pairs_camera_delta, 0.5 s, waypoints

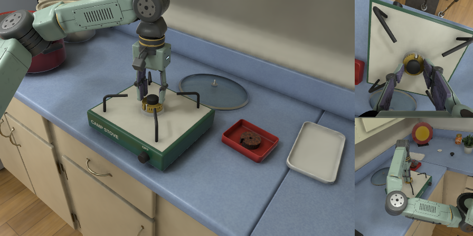R -70 -66 810, -5 78 62, -93 -26 26, 46. Base. Camera 575, 6 -78 -62

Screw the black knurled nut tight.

position x=-14 y=-38 z=-47 rotation rx=+5.0 ry=+3.9 rz=-5.2 grip=+44 | base forward=+0 left=+0 turn_left=+0.0
